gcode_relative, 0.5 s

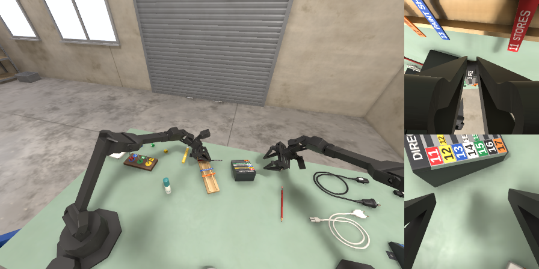R 490 -197 84, 5 58 -81, 99 -10 -2, 66. L 492 84 51, -7 -74 -67, 96 15 -26, 8. Camera -76 16 680, 77 15 -63, 19 -98 0

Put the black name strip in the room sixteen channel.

T2 G91 G1 X10.4 Y-39.6 Z-8.7 A-2.3 B4.8 C-6.6 S3.6
